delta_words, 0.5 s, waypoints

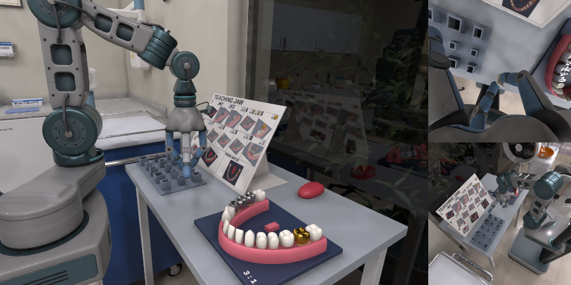R -77 267 679, 0 100 1, 10 1 -99, 160, tips 0 -126 136, 14 0 159, 0 125 137, -14 0 159. Base. Camera 383, 0 30 96, 100 0 0

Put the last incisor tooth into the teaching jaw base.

R right 73 up 2 near 140 cw 9i488500495m500500500r513500494 B500500500
